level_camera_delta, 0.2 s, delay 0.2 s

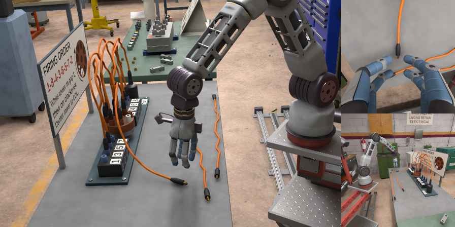R -12 677 1084, -7 100 3, 35 0 94, 24, tips 19 -20 147, 18 20 147, -18 20 147, -18 -20 146. Base. Camera 773, -3 43 90, 100 8 0

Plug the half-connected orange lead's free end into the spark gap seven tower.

R492518503501502503499t500500500i500501500m500501501r500499501 B500500500
